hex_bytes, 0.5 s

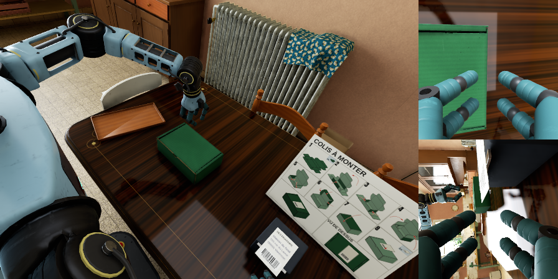R 213 639 112, -25 18 95, 4 98 -17, 26, tips 18 -21 131, 19 21 131, -19 21 131, -19 -21 131. L 14 555 637, 14 98 15, 68 -21 70, 22, tips 18 19 131, 19 -19 131, -19 -19 131, -19 19 131. Base. Camera 715, 9 72 69, 99 -13 0

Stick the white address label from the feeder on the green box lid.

9607DC91C800800800C43800800800800800800800800800800800800800800800800800800CE4800800800800800800800800800800800800800800800
